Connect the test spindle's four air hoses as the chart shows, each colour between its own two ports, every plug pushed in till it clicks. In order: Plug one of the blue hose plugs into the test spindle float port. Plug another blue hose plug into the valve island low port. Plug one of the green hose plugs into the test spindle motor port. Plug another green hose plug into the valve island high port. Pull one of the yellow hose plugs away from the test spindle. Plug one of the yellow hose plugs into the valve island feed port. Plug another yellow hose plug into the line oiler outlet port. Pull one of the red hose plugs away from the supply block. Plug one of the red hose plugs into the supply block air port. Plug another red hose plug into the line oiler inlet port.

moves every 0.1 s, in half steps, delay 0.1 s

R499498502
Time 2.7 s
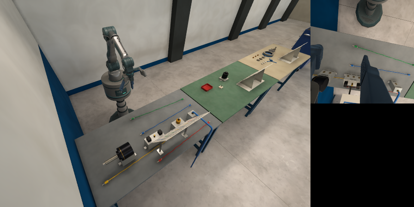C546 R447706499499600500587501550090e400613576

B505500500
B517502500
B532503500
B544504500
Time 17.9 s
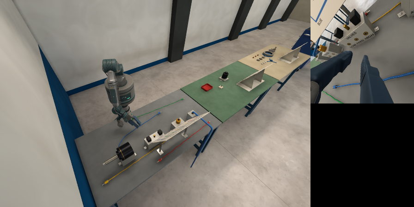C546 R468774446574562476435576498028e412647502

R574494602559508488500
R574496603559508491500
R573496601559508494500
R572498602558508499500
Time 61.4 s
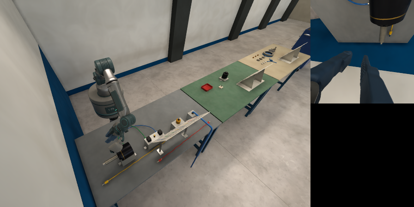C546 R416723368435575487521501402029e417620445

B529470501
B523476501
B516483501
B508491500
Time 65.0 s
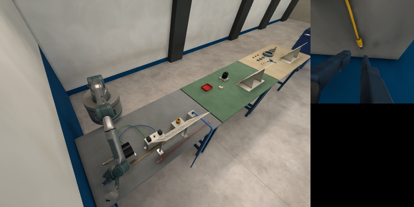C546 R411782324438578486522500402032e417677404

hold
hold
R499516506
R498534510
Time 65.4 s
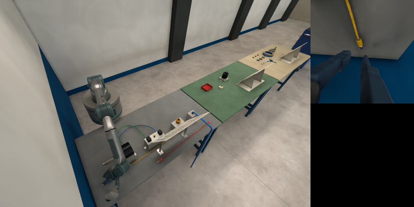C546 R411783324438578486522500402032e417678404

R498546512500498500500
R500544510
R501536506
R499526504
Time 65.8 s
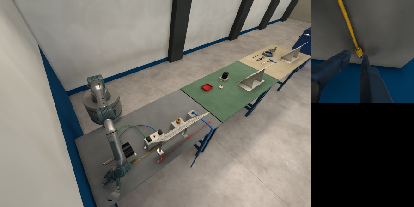C546 R411793326438578486523500403032e417685404

R499518504
R499514504
hold
hold
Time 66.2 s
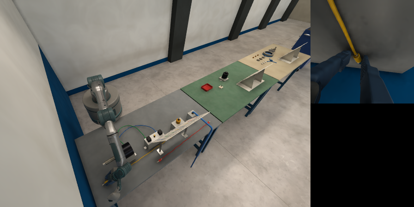C546 R411797326439578486523500403032e417688404

hold
R497498503500500500469
hold
hold
hold
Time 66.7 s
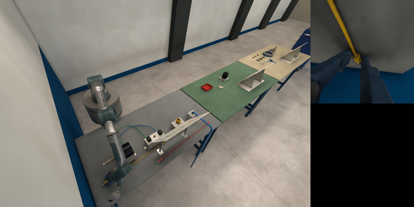C546 R411797326439578486523500403017e417688404

R499498504
hold
hold
hold
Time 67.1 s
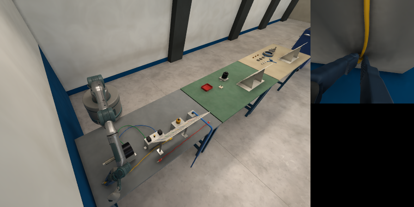C546 R411797326439578486523500403011e417688404

R500498502500500500522
R500496502
R497496503
hold
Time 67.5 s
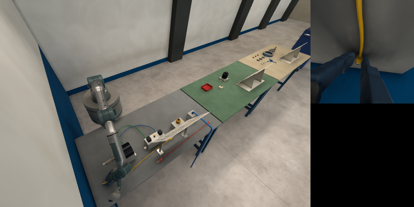C546 R411797326438578486523500403033e417688404

R497494503
R500482502
R500468502
R500452502
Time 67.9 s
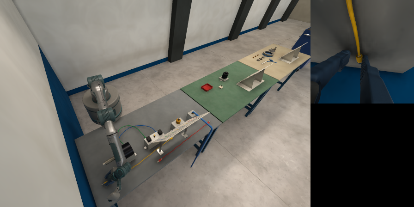C546 R410795326438578486523500403033e417685404

R499442504
R499442504
R501454504
R502472502
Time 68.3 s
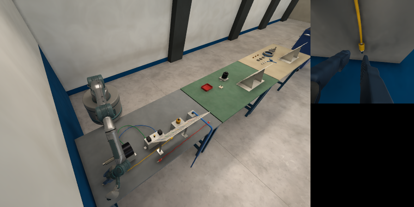C546 R410784326439578485523500403033e417675405

hold
R500496502500500500500
hold
hold
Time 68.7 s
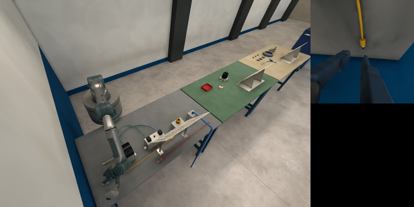C546 R411782326439578486523500403033e417674405

hold
hold
hold
hold
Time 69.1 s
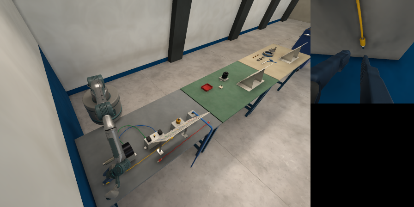C546 R411782326439578486523500403033e417674405

hold
hold
hold
hold
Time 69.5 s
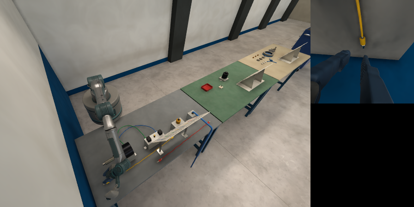C546 R411782326439578486523500403033e417674405

hold
hold
hold
hold
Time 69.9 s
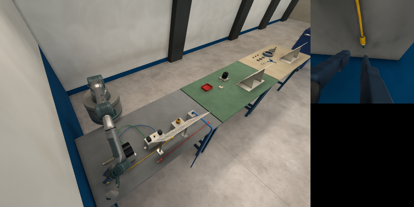C546 R411782326439578486523500403033e417674405

hold
hold
hold
hold
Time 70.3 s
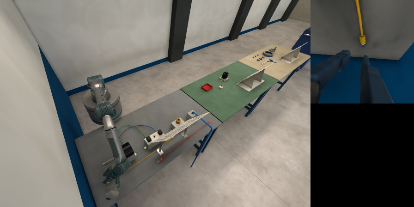C546 R411782326439578486523500403033e417674405

hold
hold
hold
hold
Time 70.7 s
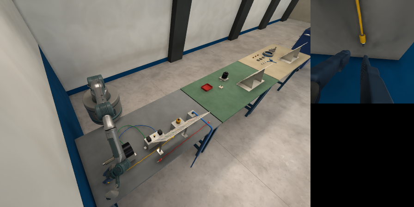C546 R411782326439578486523500403033e417674405

hold
hold
hold
hold
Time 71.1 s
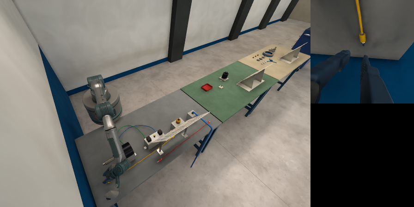C546 R411782326439578486523500403033e417674405

hold
hold
hold
hold
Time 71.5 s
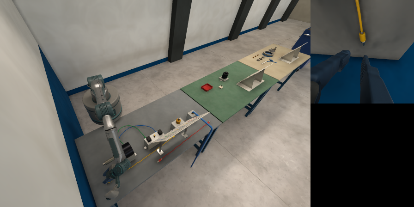C546 R411782326439578486523500403033e417674405

hold
hold
hold
hold
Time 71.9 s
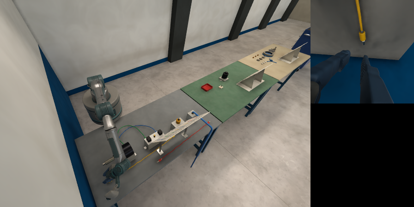C546 R411782326439578486523500403033e417674405

hold
hold
hold
hold
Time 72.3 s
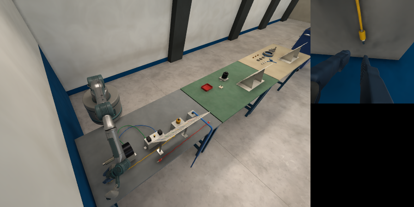C546 R411782326439578486523500403033e417674405

hold
hold
hold
hold
